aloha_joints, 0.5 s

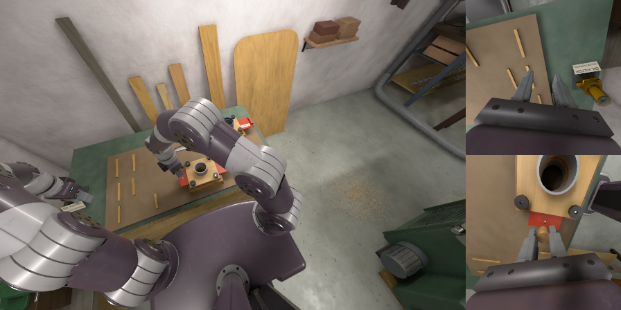R joints -40 31 22 87 -1 41 -70, 395 90 979, 1 0 -100, -94 -34 -1, 25. L joints 39 30 23 83 1 45 -61, 406 467 994, 0 -1 -100, 37 93 0, 40. Torso joints 756. Base. Camera 6 -23 1618, 50 -20 -84, -37 -93 0
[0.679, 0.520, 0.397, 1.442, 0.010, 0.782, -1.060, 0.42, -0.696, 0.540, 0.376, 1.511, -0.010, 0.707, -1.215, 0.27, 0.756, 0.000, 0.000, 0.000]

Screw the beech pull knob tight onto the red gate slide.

[0.679, 0.519, 0.397, 1.443, 0.011, 0.781, -1.061, 0.42, -0.718, 0.577, 0.395, 1.501, 0.005, 0.667, -1.234, 0.00, 0.756, 0.000, 0.000, 0.000]
